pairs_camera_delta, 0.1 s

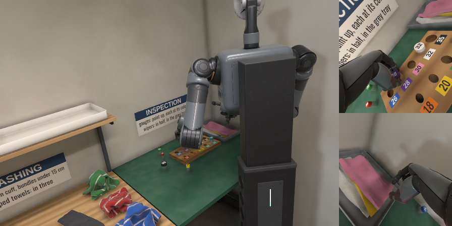R 405 48 1639, 7 90 44, 55 -40 74, 11, tips 17 27 124, 25 66 125, 6 43 74, -13 40 67. L 88 193 1522, 10 93 35, 31 30 -90, 19, tips 17 -28 123, 25 -63 125, 6 -64 125, -14 -43 56. Base. Camera 770, -13 -93 -34

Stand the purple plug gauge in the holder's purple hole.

R: position x=+0 y=+0 z=+0 rotation rx=+0.1 ry=+0.1 rz=+0.0 grip=+1 thumb thumb_x=+0 thumb_y=+0 thumb_z=+0 index index_x=+0 index_y=+0 index_z=+0 middle middle_x=+0 middle_y=+0 middle_z=+0 ring ring_x=+0 ring_y=+0 ring_z=+0 | L: position x=+0 y=+4 z=+2 grip=-15 thumb thumb_x=+3 thumb_y=-26 thumb_z=-9 index index_x=-1 index_y=+12 index_z=-5 middle middle_x=+0 middle_y=+13 middle_z=-5 ring ring_x=+0 ring_y=+0 ring_z=+0 | base forward=+0 left=+0 turn_left=+0.0
